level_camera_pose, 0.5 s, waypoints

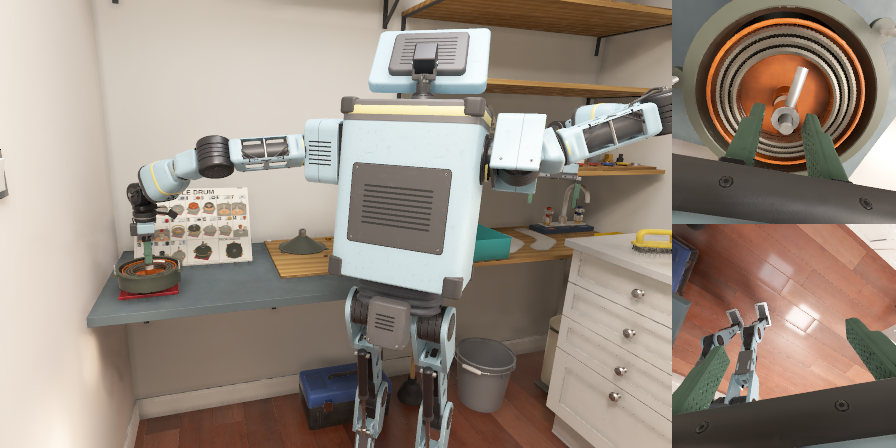R 675 242 1273, 0 100 0, 90 0 -43, 110. L -587 455 1265, 0 100 -1, 40 0 -91, 36. Base. Camera 1359, 1 25 97, 100 -3 0
R669560568500600500590500457110 L353614566500600499540500409036 B500500500

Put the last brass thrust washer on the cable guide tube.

L369600573501600500545500411046
